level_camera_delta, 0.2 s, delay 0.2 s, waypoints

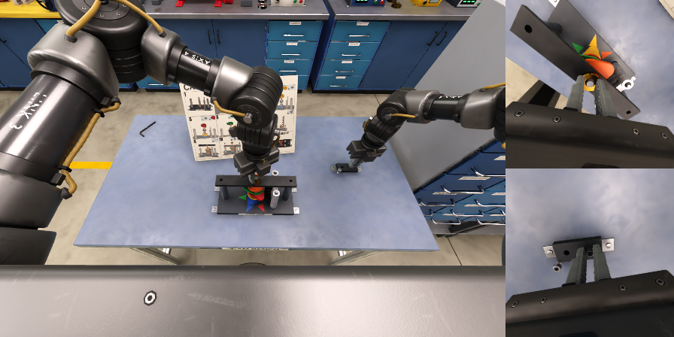R 402 640 433, 0 100 0, 100 0 9, 12. L 10 507 296, 0 100 0, 87 0 49, 18. Base. Head 0 57. Camera 1522, 0 84 54, 100 0 0

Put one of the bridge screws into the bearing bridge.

R501495502500501500488 L500504500500499500499 B500500500
